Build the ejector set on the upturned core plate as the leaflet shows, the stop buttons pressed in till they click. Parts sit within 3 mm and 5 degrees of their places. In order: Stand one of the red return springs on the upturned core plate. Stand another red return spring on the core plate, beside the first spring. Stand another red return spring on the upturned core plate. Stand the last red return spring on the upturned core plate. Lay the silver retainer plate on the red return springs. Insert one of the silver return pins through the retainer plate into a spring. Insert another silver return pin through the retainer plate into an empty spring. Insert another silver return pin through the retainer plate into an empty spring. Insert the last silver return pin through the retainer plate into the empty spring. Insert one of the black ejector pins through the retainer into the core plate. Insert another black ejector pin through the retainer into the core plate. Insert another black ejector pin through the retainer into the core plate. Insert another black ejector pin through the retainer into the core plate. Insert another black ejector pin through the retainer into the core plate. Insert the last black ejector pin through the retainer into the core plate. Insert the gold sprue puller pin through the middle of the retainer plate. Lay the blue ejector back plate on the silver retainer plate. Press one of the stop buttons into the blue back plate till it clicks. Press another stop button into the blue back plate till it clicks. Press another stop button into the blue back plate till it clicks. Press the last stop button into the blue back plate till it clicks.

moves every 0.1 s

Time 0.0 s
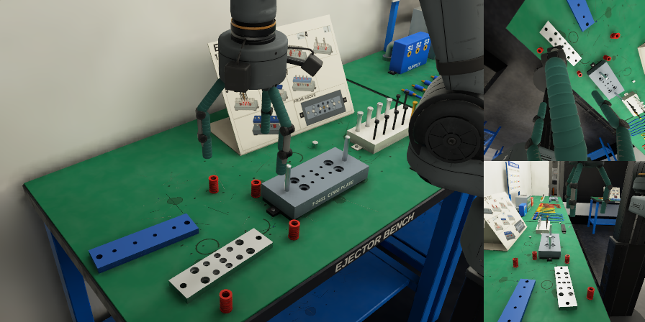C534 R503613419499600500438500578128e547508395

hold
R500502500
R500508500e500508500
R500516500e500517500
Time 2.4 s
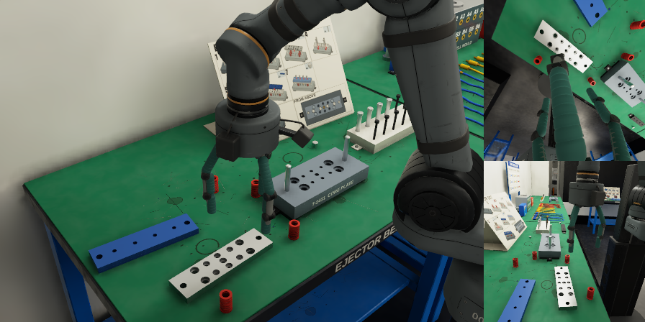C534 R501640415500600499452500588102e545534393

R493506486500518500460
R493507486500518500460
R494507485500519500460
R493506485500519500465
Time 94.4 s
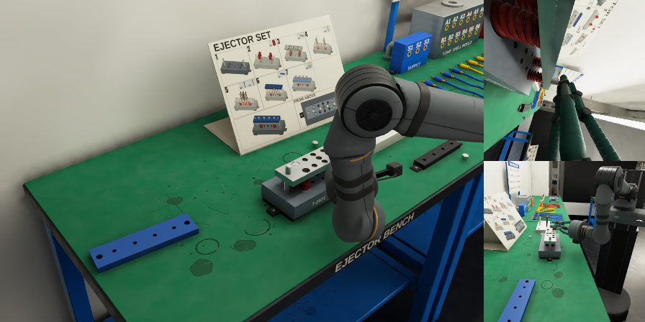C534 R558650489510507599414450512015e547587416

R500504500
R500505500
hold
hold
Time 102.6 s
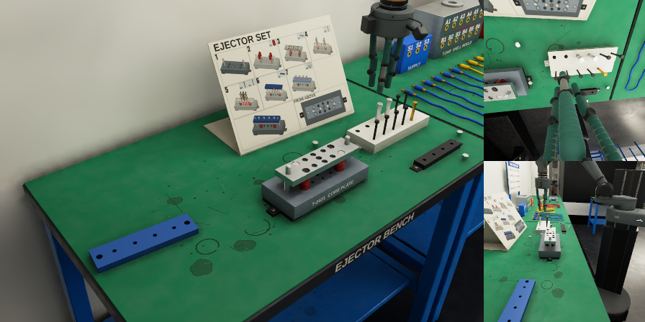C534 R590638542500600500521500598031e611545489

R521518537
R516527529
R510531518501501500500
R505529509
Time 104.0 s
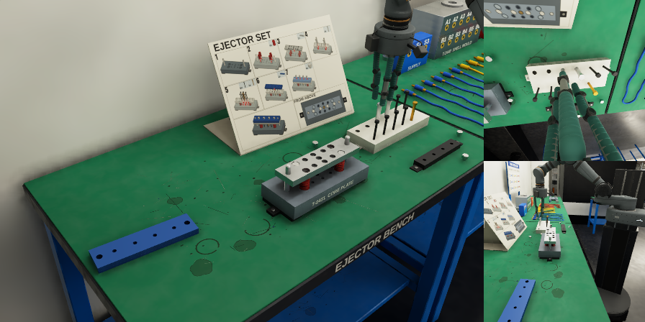C534 R596654554500600500522500598031e613556503

R498510504
R499509503
R499505501500500501477
R500502500
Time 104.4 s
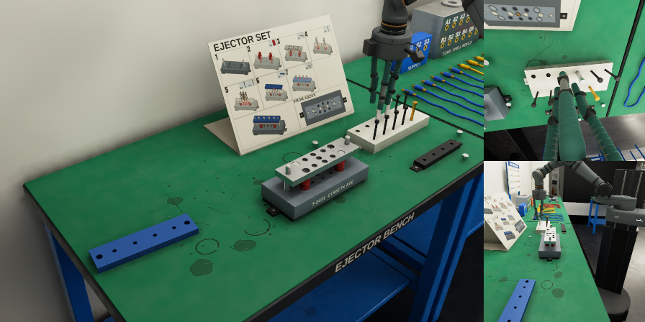C534 R595658555500600500522500598030e613559505

R500501500500500500500
R500501500
hold
hold
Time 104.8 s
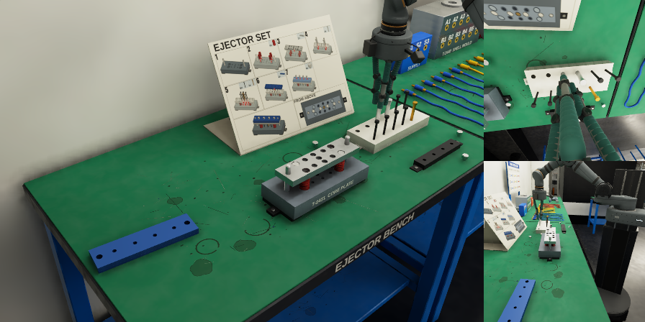C534 R595658555500600500522500598015e613559505

hold
hold
R500498500
R500493500
R500482500
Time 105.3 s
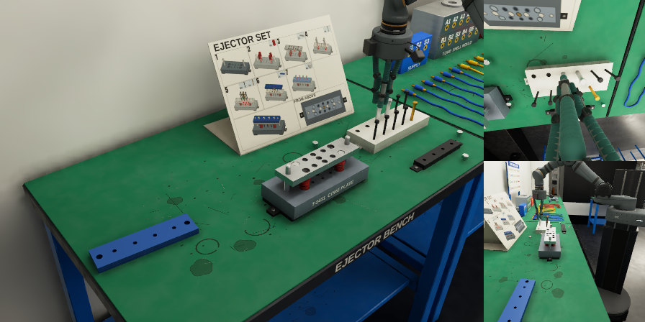C534 R595657555500600500522500598015e613558505

R500472499
R496468494
R491469486
R482475474
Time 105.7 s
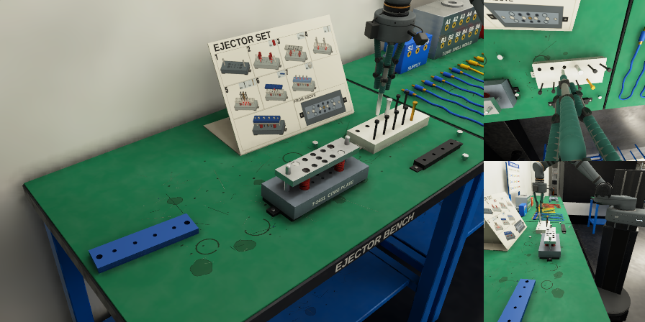C534 R593644552499600500522500598015e614552500

R474481464
R469486458
R468490456
R469492456
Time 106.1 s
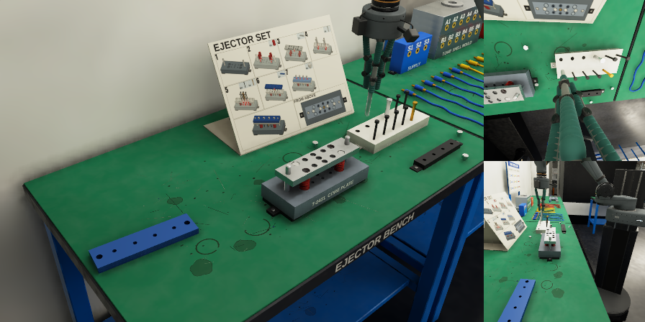C534 R582638538500600501521499598015e607545486

R469493455
R468493455
R468492455
R468492456500499500500
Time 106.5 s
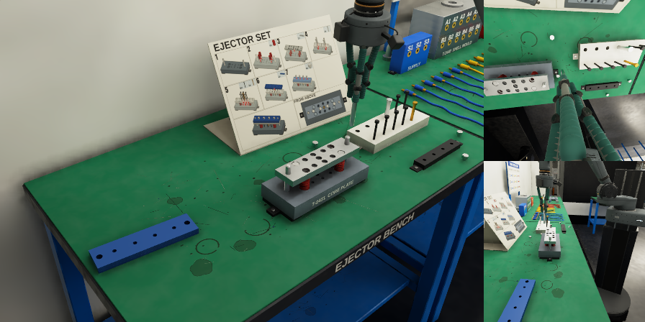C534 R566634516500600500522500598015e601540472

R468492456
R469492455
R468492455
R468493455
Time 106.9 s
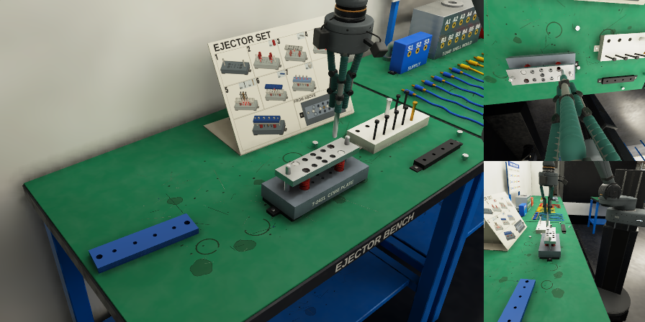C534 R552631496500600501521499598015e595539459

R468494456
R469497457
R471501460
R478508469
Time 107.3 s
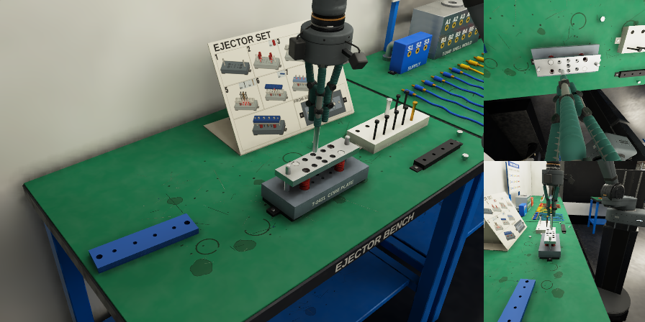C534 R538629477500600500521500598015e588539449

R486514480
R493512491
R498507497
R500503500
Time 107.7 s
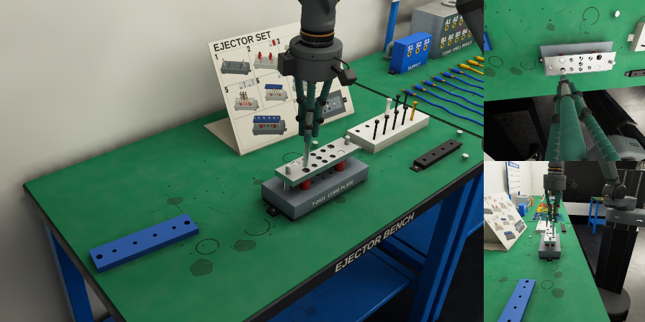C534 R534634472500600500521500598015e584541447

hold
hold
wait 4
R501500500
R501501500
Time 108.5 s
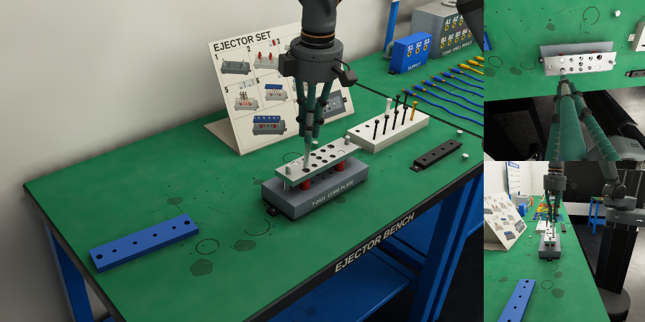C534 R535635472500600500521500598015e584541447

R502502500
R502504499
R501505499
R500505500
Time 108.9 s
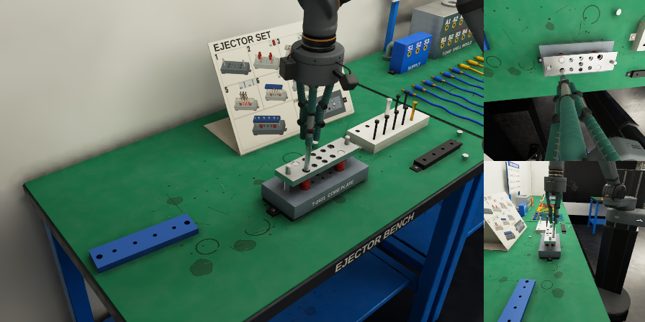C534 R535636472500600500521500598015e584541447

R500505500
R500506500
R500506499
R500506499
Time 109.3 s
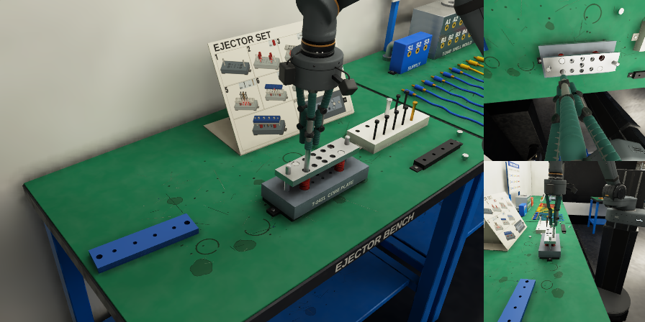C534 R535639472500600500521500598015e583541447

R500505500
R500505500
R500503500
R500501500
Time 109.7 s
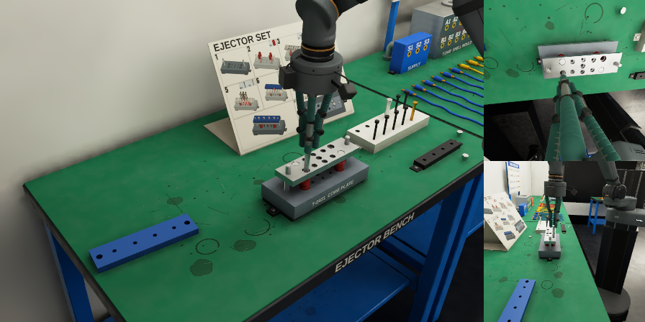C534 R535641472500600500521500598015e583542448

hold
hold
R500502500
R500504500
R500509500
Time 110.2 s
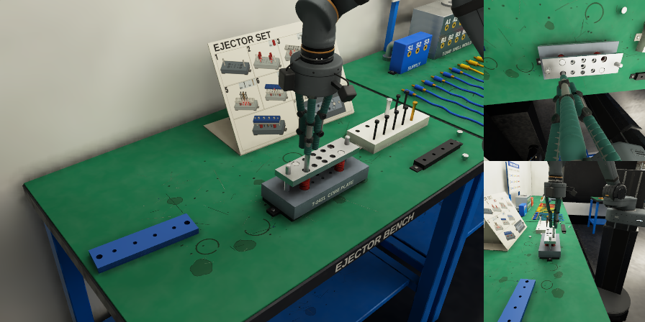C534 R535642472500600500521500598015e582542448

R500515500
R500519500
R500519500
R500518500
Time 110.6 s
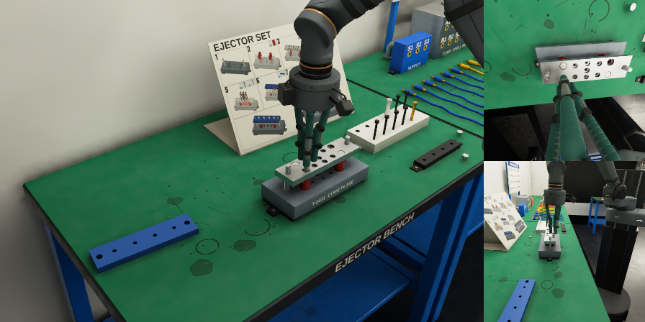C534 R535651472500600500521500598015e579544449

R500516500
R500511500
R500506500500500501510
R500502500500500501507
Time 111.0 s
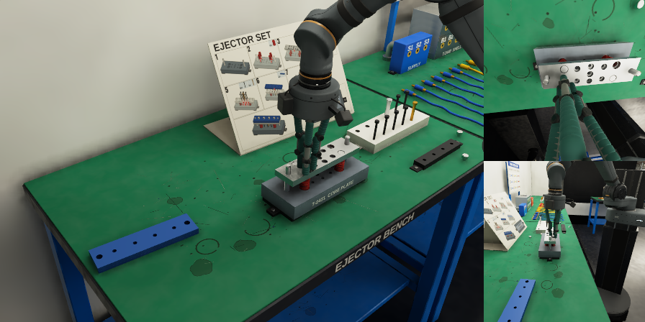C534 R535655472499600500521500598017e578546450

hold
hold
hold
hold
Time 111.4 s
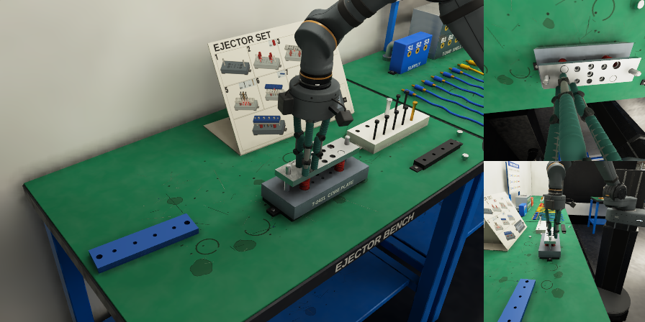C534 R535655472499600500521500598022e578546450

hold
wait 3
R500497500
R501494500
R504489505
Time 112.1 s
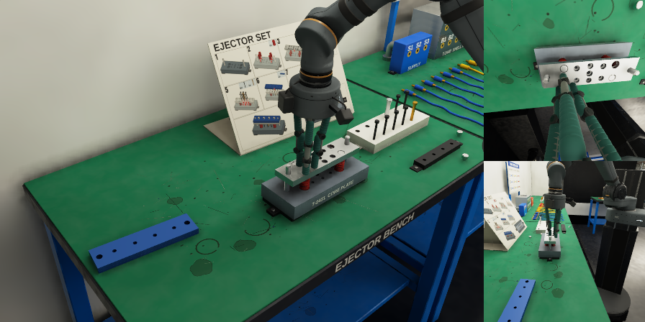C534 R535654472499600500521500598022e578545450

R508484511500500499508
R517485523
R525490534
R530495540500500500500
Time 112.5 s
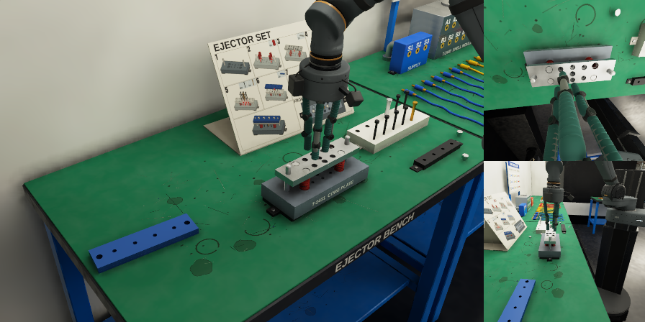C534 R542648481500600501521500598030e584543454

R532498542
R532499543
R532500544
R532500544
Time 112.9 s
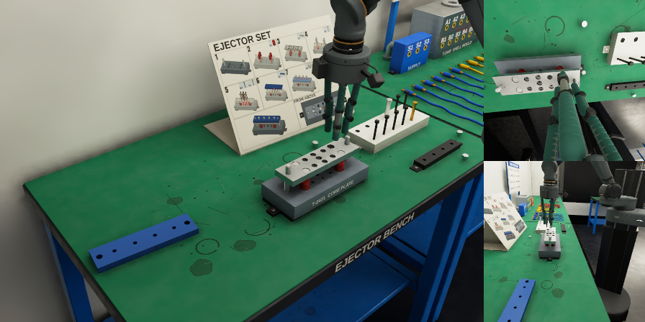C534 R556647500499600500521500598030e593542465

R532500543500499499500
R532500543
R532500543
R532500543
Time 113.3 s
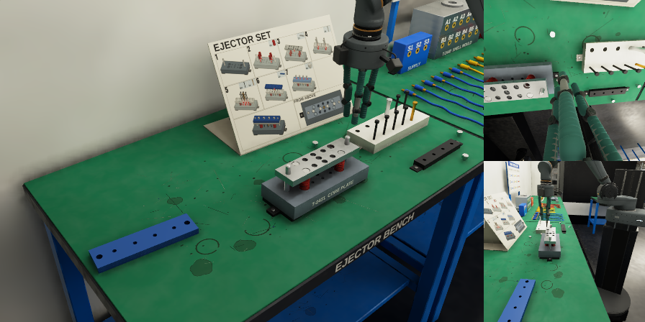C534 R571647519500600500520500598030e600543477

R532500543
R532500543
R532500544
R532500543
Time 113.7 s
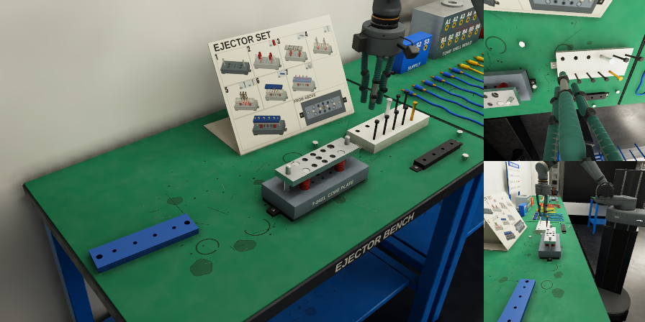C534 R585647538500600500520500598030e608547490

R532501543500500500500
R531502542
R529505540
R523509531
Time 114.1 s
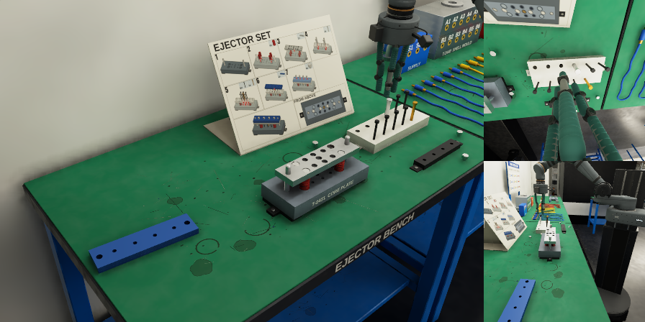C534 R599648556500600499520501598030e616555503

R516512521
R508510511
R502506504
R500503501
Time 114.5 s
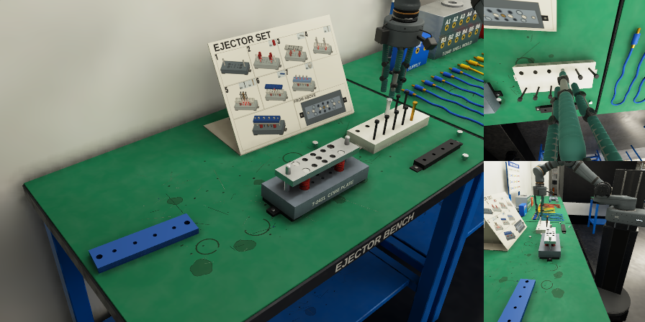C534 R604652562500600500519500598030e619559508

hold
hold
hold
hold
R500502500
